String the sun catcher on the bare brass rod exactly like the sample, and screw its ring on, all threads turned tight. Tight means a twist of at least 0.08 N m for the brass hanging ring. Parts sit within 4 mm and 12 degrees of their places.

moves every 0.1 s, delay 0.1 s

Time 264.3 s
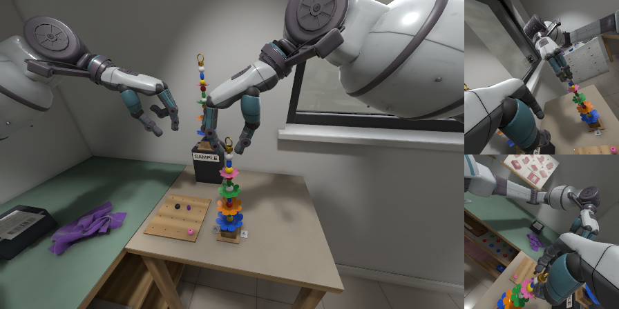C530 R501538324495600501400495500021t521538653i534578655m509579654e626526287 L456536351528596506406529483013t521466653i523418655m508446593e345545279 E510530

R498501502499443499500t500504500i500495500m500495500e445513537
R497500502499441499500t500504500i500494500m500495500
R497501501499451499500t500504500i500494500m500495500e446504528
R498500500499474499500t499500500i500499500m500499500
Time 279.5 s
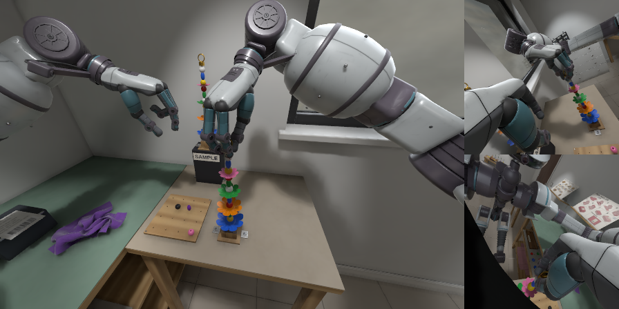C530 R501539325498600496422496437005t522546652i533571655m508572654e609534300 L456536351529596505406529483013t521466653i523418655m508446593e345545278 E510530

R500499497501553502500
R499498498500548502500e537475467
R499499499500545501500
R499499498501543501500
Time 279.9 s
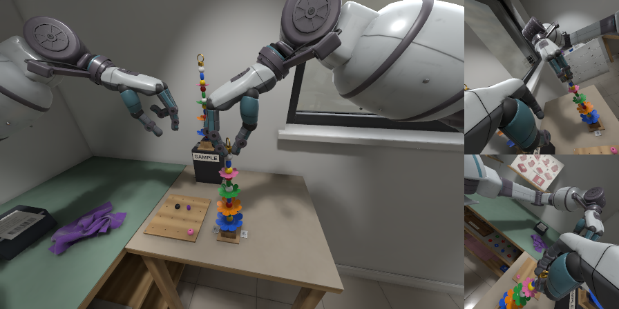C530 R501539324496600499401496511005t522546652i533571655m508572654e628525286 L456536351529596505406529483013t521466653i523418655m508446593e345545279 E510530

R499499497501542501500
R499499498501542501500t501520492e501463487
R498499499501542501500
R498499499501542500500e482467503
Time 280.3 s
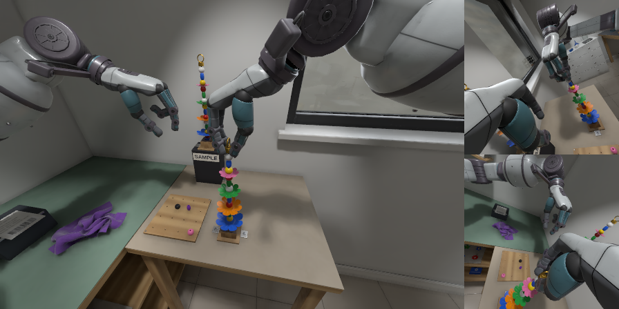C530 R501539324497600502427496568005t521546652i533571655m508572654e632511278 L456536351528596505406529483013t521466653i523418655m508446593e345545279 E510530

R498500499501544499500
R498500500501546499500
R497499500500549499500
R497499500500552499500e443456516
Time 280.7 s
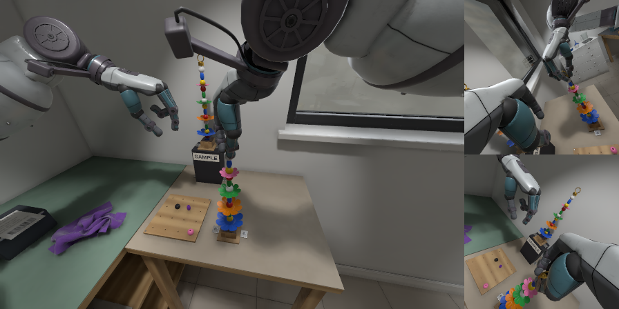C530 R501539323499600504491496600005t521546652i533571655m508572654e616492283 L456536351528596505406529483013t521466653i523418655m508446593e345545279 E510530

R497500500500555498500
R497500501500558498500e433464515
R498499501500549498500t501512496i499493497m500495498
R499499500500523498500t500502500i500499500m500499500
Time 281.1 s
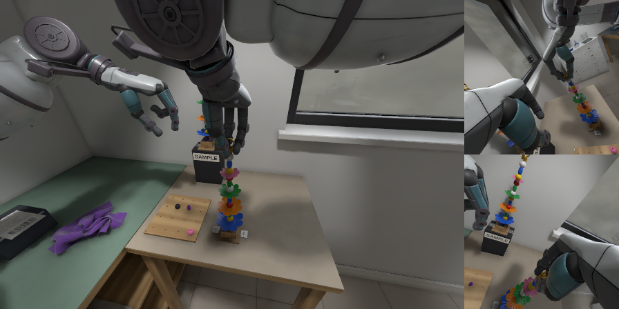C530 R500539324501600503559497581005t521546652i533571655m508572654e597480288 L456536351528596505406529483013t521466653i523418655m508446593e345545279 E510530

R501499499500494498500t500499500i500501500m500501500
R503499499500471499500
R503500499501456500500i500501500m500501500e547520489
R503500499501448500500t500500499i500501500m500501500
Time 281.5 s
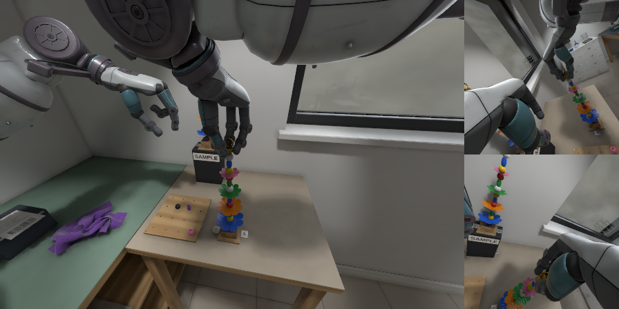C530 R500538324503600503560495580009t521544653i534573655m508573654e596480289 L456536351529596505406529483013t521466653i523418655m508446593e345545279 E510530

R502500499500445500500t500497500i499504500m500505500e562539484
R503500500500447501500t500494500i499506499m500507500
R503500500500450502500t500494500i500505499m501506500e550546484
R503500501500453502500t500497501i501502500m501502501
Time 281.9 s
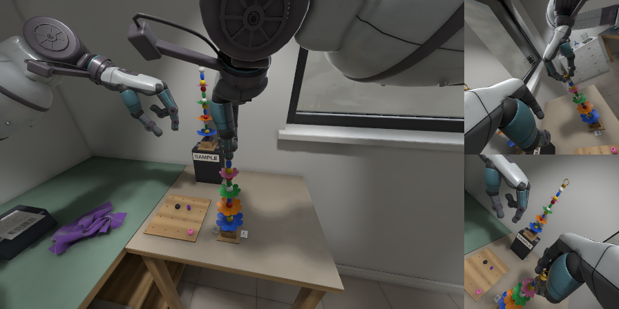C530 R500539323501600505486496599016t521541653i533577655m508578654e619495283 L456536351529596506406529483013t521466653i523418655m508446593e345545279 E510530

R502499501500456502500m501498500
R501500502499458501500m500498500e518538498
R501501502499458501500i500499500
R501500502499458501500
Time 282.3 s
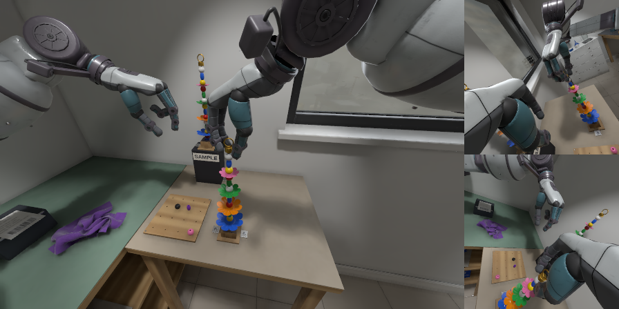C530 R501538323498600504428496569021t521538654i534579655m509579654e631511279 L456536351528596506406529483013t521466653i523418655m508446593e345545279 E510530

R501500503499458501500e493533515
R500501503499457501500
R499501502499455501500t501502500
R499501502499451500500t501505500i500496500m500497500e463525532
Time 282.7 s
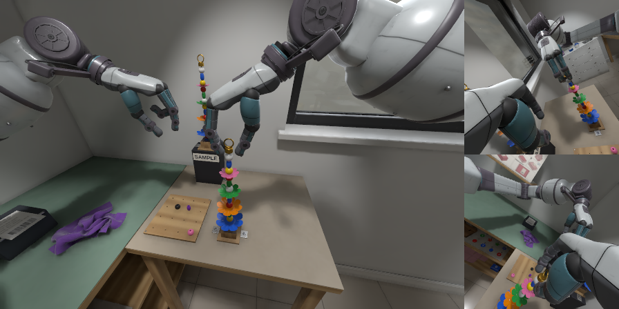C530 R501539324495600502401495514020t521538654i534578655m509579654e628526285 L456536351528596506406529483013t521466653i523418655m508446593e345545279 E510530

R499501502499446499500t500506500i500495500m500496500
R498501502499442499500t500506500i500495500m500496500e443512537
R497500502499441499500t500506500i500495500m500496500
R497500501499456499500t500501499i500499500m501500500
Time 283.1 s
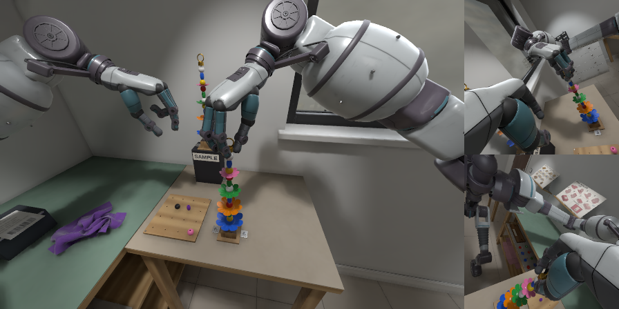C530 R501539324495600498420494440011t521543654i534574655m509575654e610535299 L456536351528596505406529483013t521466653i523418655m508446593e345545279 E510530

R498500500499479498500t501509496i499495498m500497498
Rt501518493i498492496m500493496
Rt502523492i498489496m499490496
hold
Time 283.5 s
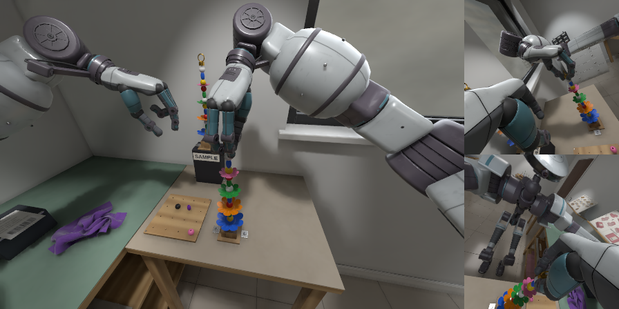C530 R501539325497600495450494414006t522546652i534572654m509573653e598536306 L456536351528596505406529483013t521466653i523418655m508446593e345545279 E510530

hold
Rt502519493
R500500500500507500500i497489496e509497496
R501500499500529500500
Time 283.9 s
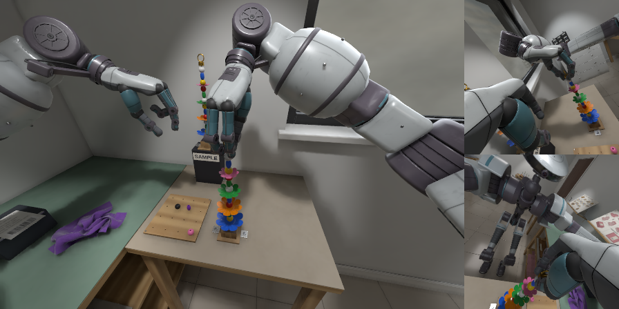C530 R501539325498600495450495414005t522548652i534572654m509573654e597536306 L456536351528596505406529483013t521466653i523418655m508446593e345545279 E510530

R503499498500549500500e554494472
R504499498500558501500
R502499497501558501500e556483462
R500499498501553502500
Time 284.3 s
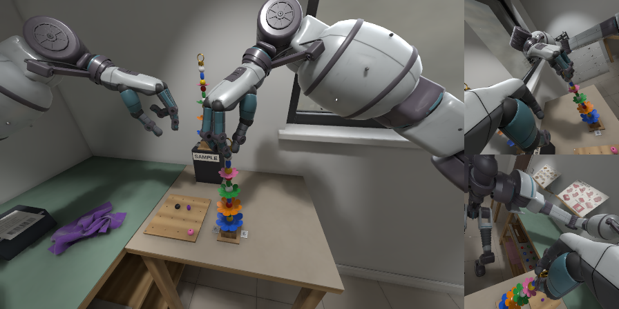C530 R501539324497600497409496458005t522547653i533572654m509573654e615533296 L456536351529596505406529483013t521466653i523418655m508446593e345545278 E510530

R499499498501549502500e538473466
R499499498500546502500
R499498498501543502500
R499499498501542501500
